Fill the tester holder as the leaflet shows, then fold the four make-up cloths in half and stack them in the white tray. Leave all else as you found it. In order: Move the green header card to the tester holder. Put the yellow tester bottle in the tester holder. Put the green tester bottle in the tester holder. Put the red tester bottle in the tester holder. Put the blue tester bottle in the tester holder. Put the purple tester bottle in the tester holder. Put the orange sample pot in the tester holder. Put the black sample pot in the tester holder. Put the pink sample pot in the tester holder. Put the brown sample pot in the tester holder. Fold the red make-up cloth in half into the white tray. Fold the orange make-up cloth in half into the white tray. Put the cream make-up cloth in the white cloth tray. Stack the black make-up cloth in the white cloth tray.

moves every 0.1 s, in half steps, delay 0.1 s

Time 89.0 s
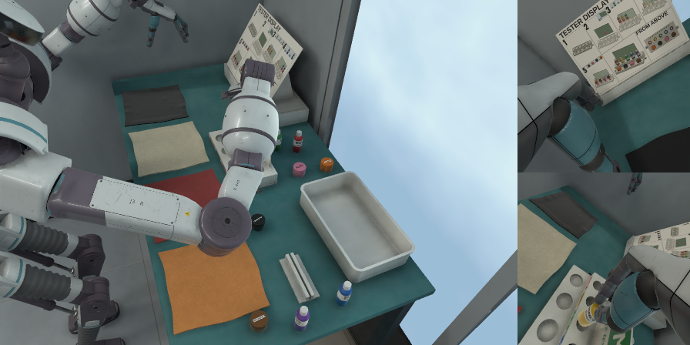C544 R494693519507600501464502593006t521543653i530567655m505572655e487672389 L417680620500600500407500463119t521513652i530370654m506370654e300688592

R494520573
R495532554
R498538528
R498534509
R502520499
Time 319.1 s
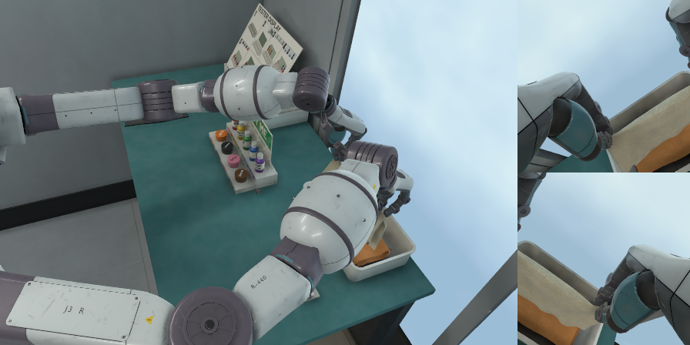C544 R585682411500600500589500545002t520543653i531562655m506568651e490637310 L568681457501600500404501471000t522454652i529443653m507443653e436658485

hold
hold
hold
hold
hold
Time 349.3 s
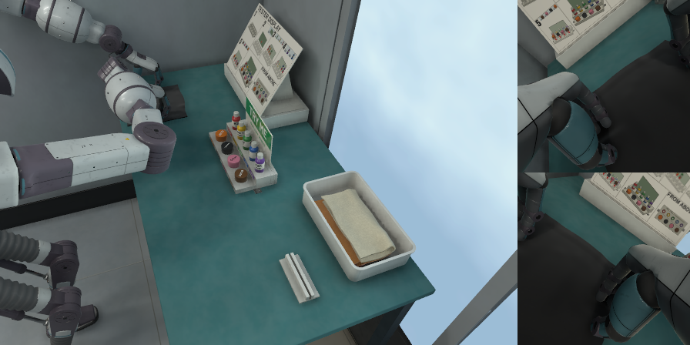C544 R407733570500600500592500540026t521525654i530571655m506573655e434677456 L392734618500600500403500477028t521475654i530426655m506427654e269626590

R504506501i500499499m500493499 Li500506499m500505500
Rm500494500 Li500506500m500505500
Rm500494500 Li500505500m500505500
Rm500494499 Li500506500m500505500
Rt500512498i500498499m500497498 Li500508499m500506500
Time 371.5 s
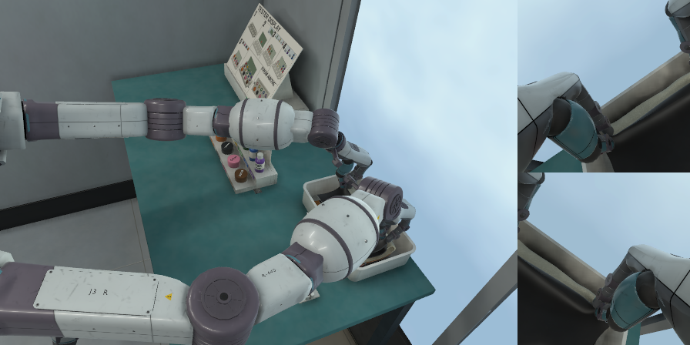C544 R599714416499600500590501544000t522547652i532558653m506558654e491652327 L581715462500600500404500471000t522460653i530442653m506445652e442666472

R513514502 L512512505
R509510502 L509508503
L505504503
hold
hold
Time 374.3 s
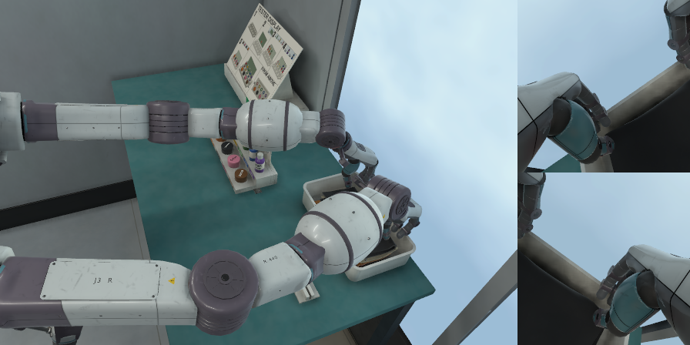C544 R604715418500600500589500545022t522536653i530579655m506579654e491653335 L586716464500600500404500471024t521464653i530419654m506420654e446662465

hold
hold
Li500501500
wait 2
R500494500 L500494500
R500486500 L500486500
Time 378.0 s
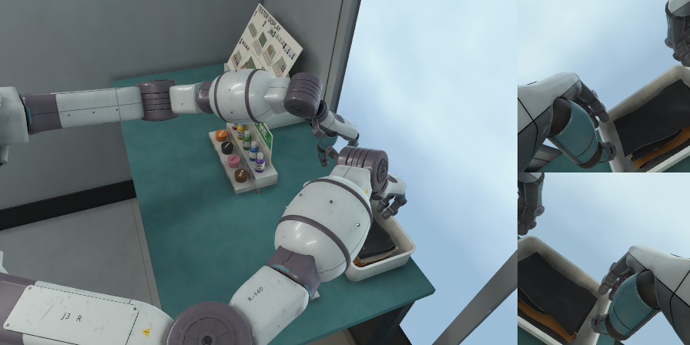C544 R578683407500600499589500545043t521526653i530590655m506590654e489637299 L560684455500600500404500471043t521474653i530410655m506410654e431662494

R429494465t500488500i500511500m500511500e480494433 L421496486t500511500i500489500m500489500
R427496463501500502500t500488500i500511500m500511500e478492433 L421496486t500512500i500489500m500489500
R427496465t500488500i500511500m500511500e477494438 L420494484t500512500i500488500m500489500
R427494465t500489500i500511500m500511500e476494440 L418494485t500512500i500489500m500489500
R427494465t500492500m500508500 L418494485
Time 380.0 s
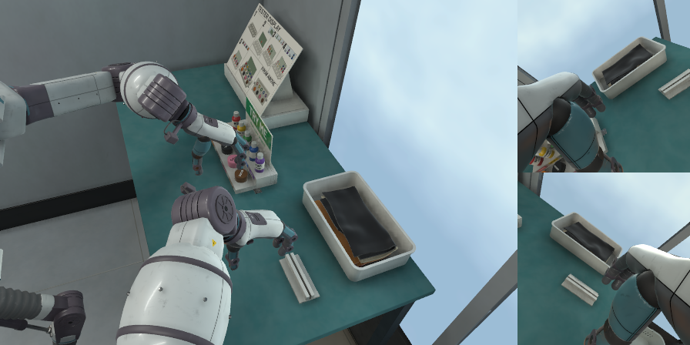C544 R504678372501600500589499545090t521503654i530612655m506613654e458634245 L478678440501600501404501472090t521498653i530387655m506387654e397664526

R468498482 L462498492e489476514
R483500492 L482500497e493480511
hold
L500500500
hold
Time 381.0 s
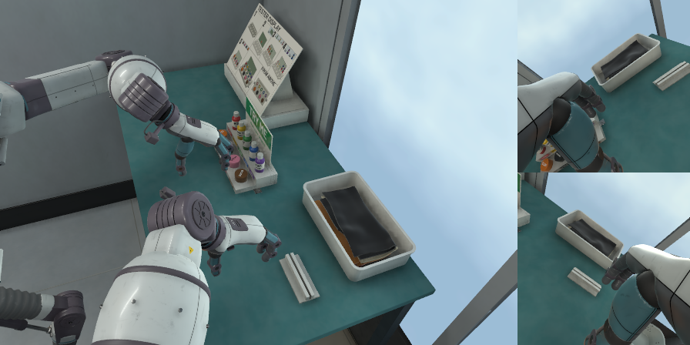C544 R498678369500600500589500545090t521503654i530612655m506613654e456634243 L471678438500600500404500472090t521498653i530387655m506387654e396661528

hold
hold
hold
hold
hold
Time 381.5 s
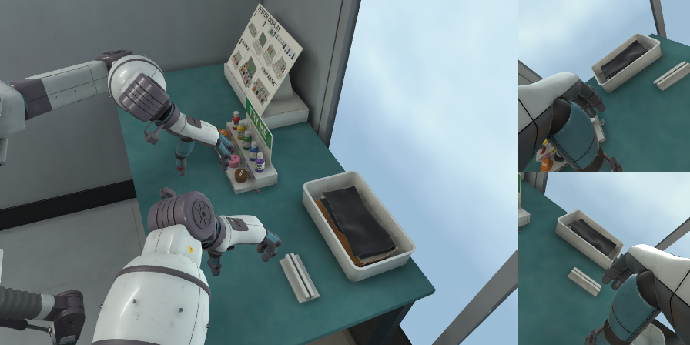C544 R498678369500600500589500545090t521503654i530612655m506613654e456634243 L471678438500600500404500472090t521498653i530387655m506387654e396661528

done
